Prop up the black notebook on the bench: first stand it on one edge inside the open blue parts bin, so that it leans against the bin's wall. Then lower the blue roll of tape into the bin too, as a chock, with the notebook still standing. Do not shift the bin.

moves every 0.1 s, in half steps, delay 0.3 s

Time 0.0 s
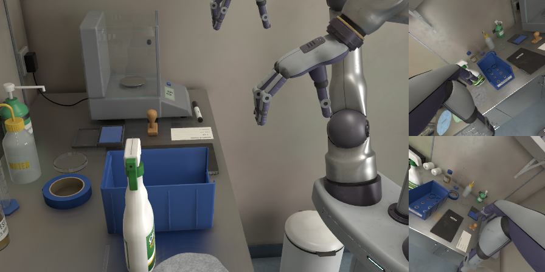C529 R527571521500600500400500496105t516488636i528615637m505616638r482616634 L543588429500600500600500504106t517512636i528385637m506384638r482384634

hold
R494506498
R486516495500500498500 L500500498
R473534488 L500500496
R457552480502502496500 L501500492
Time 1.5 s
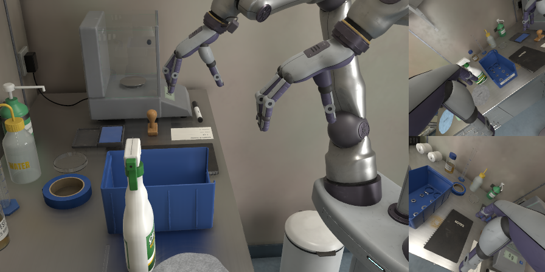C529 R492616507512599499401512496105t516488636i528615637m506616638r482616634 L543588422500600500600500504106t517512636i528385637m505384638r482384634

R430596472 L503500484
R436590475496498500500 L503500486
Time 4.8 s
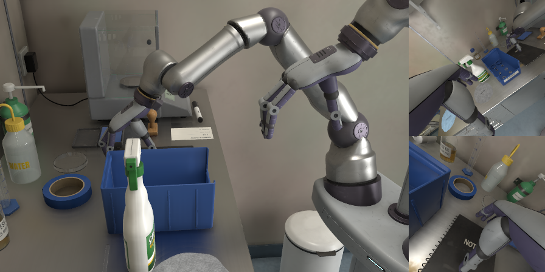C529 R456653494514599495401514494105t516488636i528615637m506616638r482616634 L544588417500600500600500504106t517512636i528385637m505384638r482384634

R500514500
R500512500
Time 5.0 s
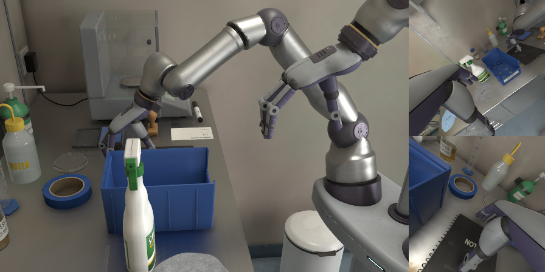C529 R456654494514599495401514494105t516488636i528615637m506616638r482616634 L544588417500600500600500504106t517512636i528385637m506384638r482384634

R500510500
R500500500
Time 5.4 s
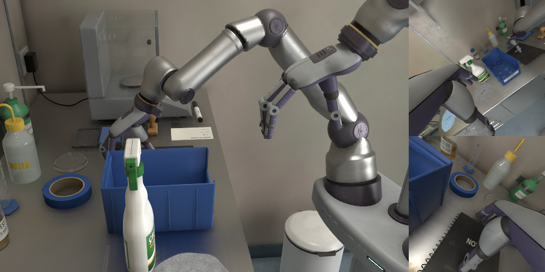C529 R456656494514599495401514494105t516488636i528615637m506615638r482616634 L544588417500600500600500504106t517512636i528385637m506384638r482384634

hold
hold
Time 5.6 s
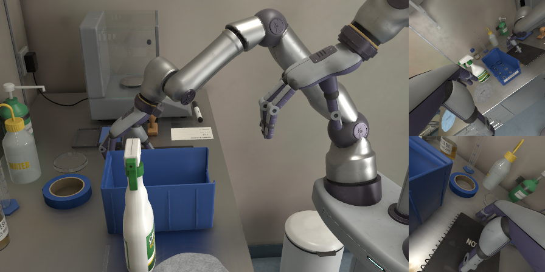C529 R456656494514599495401513494105t516488636i528615637m506615638r482616634 L544588417500600500600500504106t517512636i528385637m506384638r482384634

hold
R518498503
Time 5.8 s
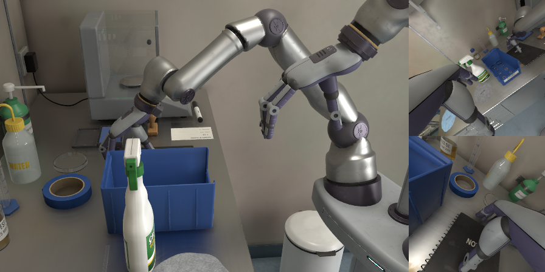C529 R456656494514599495401514494105t516488636i528615637m506616638r482616634 L544588417500600500600500504106t517512636i528385637m506384638r482384634

R536498505
R550498504
R556500503
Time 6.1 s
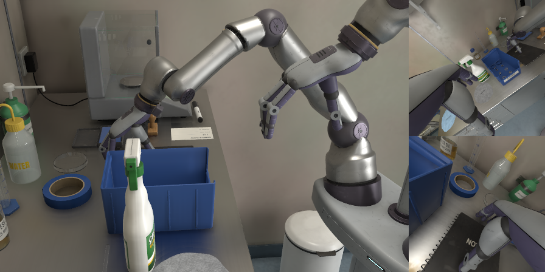C529 R457656494514599495401514494105t516488636i528615637m506616638r482616634 L544588417501600500600500504106t517512636i528385637m506384638r482384634

R564498505
R570500506m500499500
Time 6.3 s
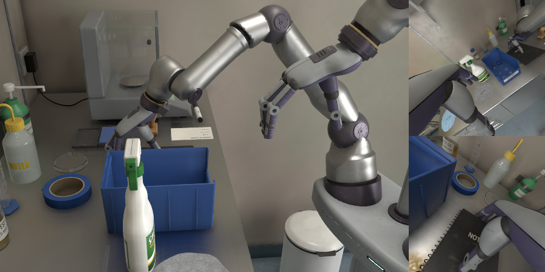C529 R462656495514599495401514494105t516488636i528616637m506616638r482616634 L544588417501600500600499504106t517512636i528385637m506384638r482384634

R574500506
R574500506
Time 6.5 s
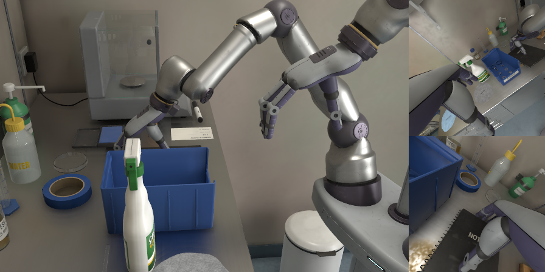C529 R469656495514599496401514494105t516488636i528616637m505617638r482616634 L544588417501600500600499504106t517512636i528385637m506384638r482384634

R570500506i500499500
R568502508
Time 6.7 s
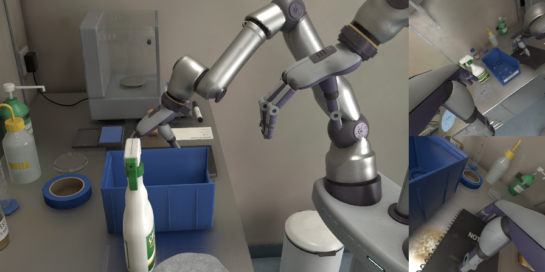C529 R477656496514599496401513494105t516488636i528616637m506616638r482616634 L544588417501600500600499504106t517512636i528385637m506384638r482384634

R562502507
R554502504i500499501
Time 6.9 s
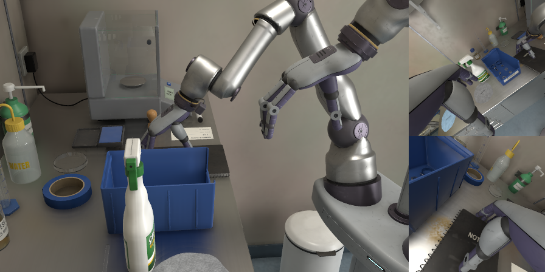C529 R485655497514599495401513494105t516488636i528616637m505616638r482616634 L544588417501600500600499504106t517512636i528385637m506384638r482384634

R544500504
R532498503
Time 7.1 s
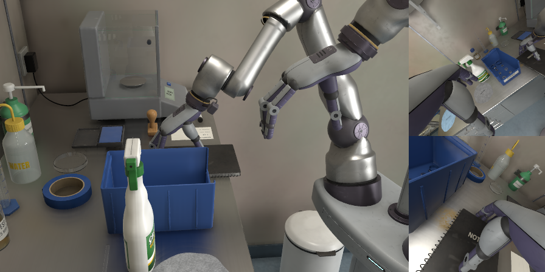C529 R492656497514599495401513494105t516488636i528615637m505616638r482616634 L544588417501600500600499504106t517512636i528385637m506384638r482384634

R514492501
R498484500
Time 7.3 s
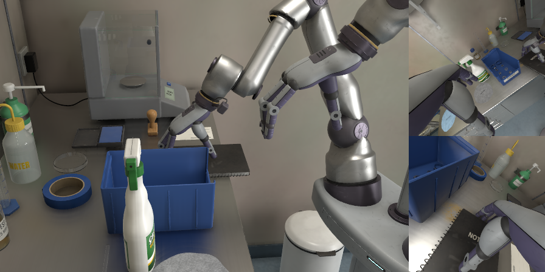C529 R497655498514599495401513494105t516488636i528615637m505616638r482616634 L544588417501600500600499504106t517512636i528385637m505384638r482384634

R494488500
hold
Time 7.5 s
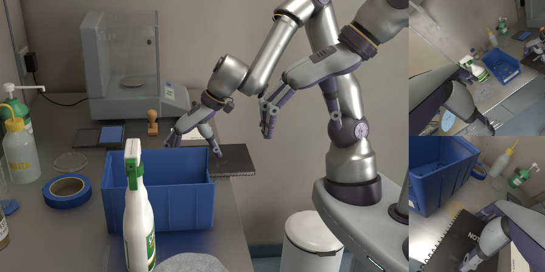C529 R499654498514599495401514494105t516488636i528615637m506616638r482616634 L544588417501600500600499504106t517512636i528385637m506384638r482384634

R500500500
hold
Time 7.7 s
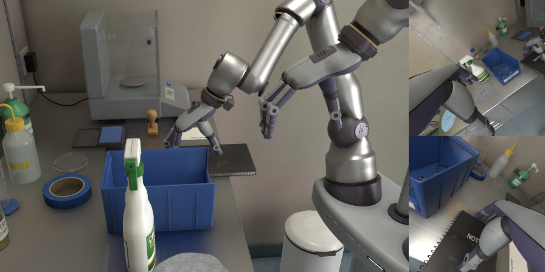C529 R498653498514599495401514494105t516488636i528614637m506616638r482616634 L544588417500600500600500504106t517512636i528385637m506384638r482384634

R502498502t500502501i500498501m500497500r500497500
R507494511500502500500t500508501i499492501m500491500r501491500
R516490521500508498500t500512501i499489500m500488500r501488500
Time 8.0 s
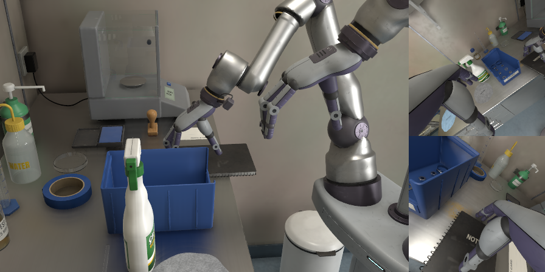C529 R498653498514599495401514494105t516488636i528614637m506616638r482616634 L544588417500600500600500504106t517512636i528385637m505384638r482384634

R533482541498514496500t500511501i499489500m500488500r501488500
R547476562499520494500i499490499m500488500r501488500
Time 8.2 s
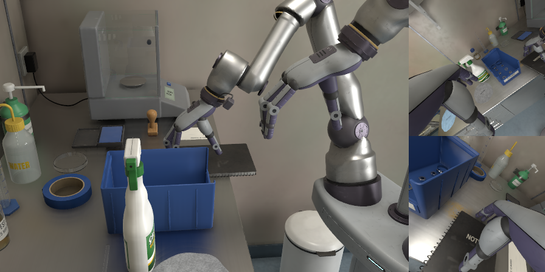C529 R499653499514599495401514494105t517490636i528611638m506612638r483612634 L544588417500600500600500504106t517512636i528385637m506384638r482384634

R562478581497528490500i499489500m500488500r501488500
R569484592495534484500t500503498i499489500m500488500r501488500
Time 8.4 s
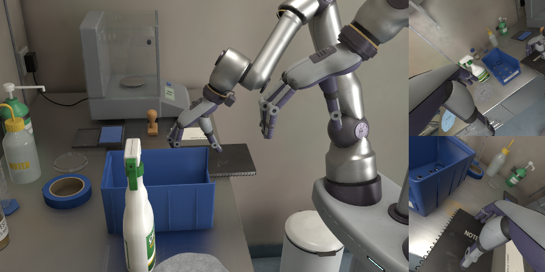C529 R502651503515599494401515499088t517499638i527603638m506604638r483604634 L544588417501600500600499504106t517512636i528385637m506384638r482384634

R571494594496538478500t500507499i499488500m500488500r501488500
R569506590494538473500t500510500i499490500m500495500r500495500
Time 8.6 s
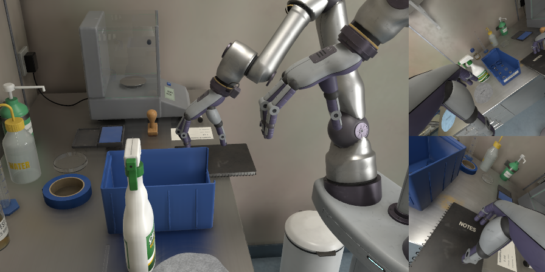C529 R508648511518598491402519509078t517502638i527597638m505596638r484596634 L544588417501600500600499504106t517512636i528385637m505384638r482384634

R566514582491540469500t500511500i500495500m500495500r500495500
R559520569489540467500t500511500i500497500m500497500r500497500
